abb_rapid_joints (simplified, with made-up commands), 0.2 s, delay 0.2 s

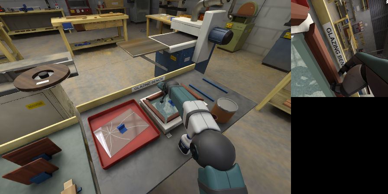R joints -63 53 55 19 -36, 431 717 78, 47 15 -87, -2 99 16, 9, tips 15 31 124, 15 65 125, 6 45 62. Torso joints 485. Base. Head 59 43. Camera -17 244 622, 38 62 -68, 85 -52 0
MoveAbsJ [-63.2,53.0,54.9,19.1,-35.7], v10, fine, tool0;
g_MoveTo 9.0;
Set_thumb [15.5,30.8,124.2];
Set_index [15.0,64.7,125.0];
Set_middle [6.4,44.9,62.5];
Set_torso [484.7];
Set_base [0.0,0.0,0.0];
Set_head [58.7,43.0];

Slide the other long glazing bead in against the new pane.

MoveAbsJ [-63.2,53.2,55.4,18.4,-35.6], v20, fine, tool0;
g_MoveTo 0.0;
Set_thumb [16.5,46.5,119.3];
Set_index [17.4,50.7,120.6];
Set_middle [6.4,44.9,62.4];
